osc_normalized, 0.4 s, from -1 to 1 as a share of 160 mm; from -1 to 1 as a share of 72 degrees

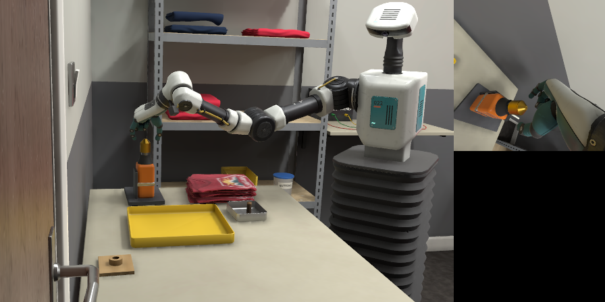R 513 -671 221, -37 -28 -89, 60 -80 0, 40, tips 15 9 124, 15 84 125, 7 44 74, -10 40 65, -22 39 60. Base. Camera 1871 411 539, -85 -48 -20, -50 86 4

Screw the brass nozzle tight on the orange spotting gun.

[-0.253, 0.253, 0.322, 0.001, 0.003, 0.074, 0.18, 0.000, 0.000, 0.000, 0.000, 0.000, 0.000, 0.000, 0.000, 0.000, 0.000, 0.005, 0.007, 0.000, 0.000, 0.000, 0.000, 0.000, 0.000]
